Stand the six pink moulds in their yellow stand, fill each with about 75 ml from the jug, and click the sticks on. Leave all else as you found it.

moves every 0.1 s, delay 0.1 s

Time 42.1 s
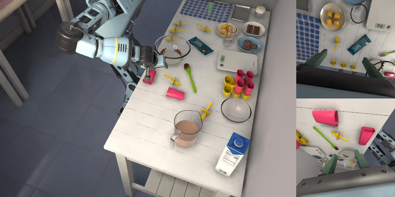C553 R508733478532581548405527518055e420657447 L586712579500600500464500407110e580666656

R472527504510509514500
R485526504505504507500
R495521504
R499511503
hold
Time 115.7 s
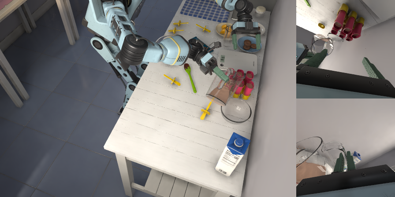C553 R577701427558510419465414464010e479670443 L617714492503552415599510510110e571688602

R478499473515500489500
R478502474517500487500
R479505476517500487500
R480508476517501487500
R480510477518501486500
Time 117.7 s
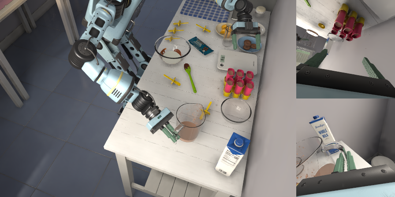C553 R524737375566531431427503432010e431677442 L617714492503553415599511510110e571688602

R497521499500500500500
R499515500
R499507500
hold
R500499501
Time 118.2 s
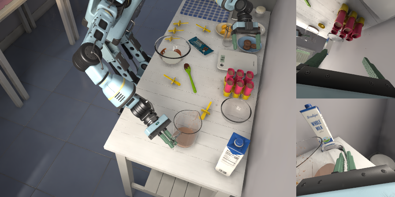C553 R523744375565531431427503432010e435679441 L617714492503553415599511510110e571688602

hold
R500499500500500500521 L500500502500500500460
L498497510501502498460
L496494521504507496460
L494498535510516492460
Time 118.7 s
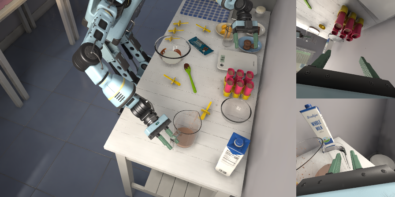C553 R523744375565531431427502432031e435679441 L616713495502554416599508507081e572689604

R499500502 L492505546514524487461
R491497510 L490509553515530485500
R483490519 L489511557515533486500
R477477527 L488511559514534489500e508490521
R476466531501500499500 L489512560513535490500
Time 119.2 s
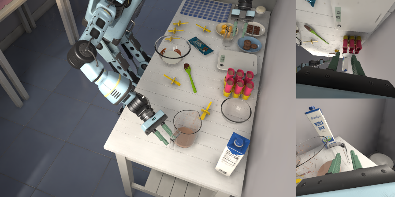C553 R517739382565531431427503432031e425674444 L610718525478577440587489453035e579685621

R486461529507501499500 L490511556510534493500
R499460523513502499500e478475512 L491511550509531496500
R508463519515502499500 L492511544507527497500
R512471515516502499500 L494509536505523499500
R514477513518503498500 L494509531504520500500
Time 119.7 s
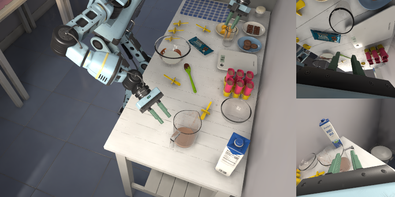C553 R515719395563545437424518437031e414663449 L606723551460586469549492413035e580684628

R515479512518504499500 L495506529504519500500
R516481512518505499500 L494507530504519500500
R520483513521507500500 L494509533503521501500
R523486514524508501500 L494511536503523503500
R526488516526510501500 L493513539504525504500e502496510
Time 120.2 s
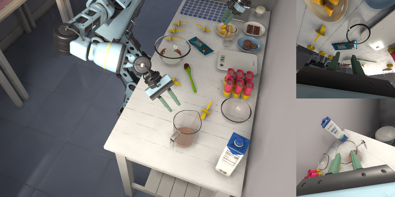C553 R524710401558563449419537454031e418661448 L603727567452587489517497401035e581684632

R532492518530513503500 L491518545504530506500e503489511
R538497520534516505500 L490523548503532508500e502489511
R540505521534519508500 L490528540502525508500e501494510
R540515522533521511500 L491531529501516506500e500504509
R539526522531522513500 L493527516500508503500e499510506
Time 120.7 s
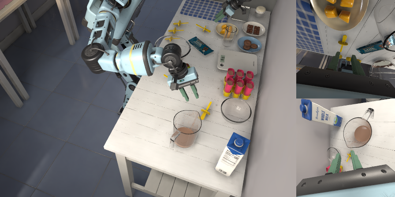C553 R543709412540590481409542506031e445679440 L597740589444580520467500405035e581681638

R537534520528522514500 L495519507
R532544518524520515500 L497510502
R526550515519518514500
R519550511512512510500
R512546507506507506500
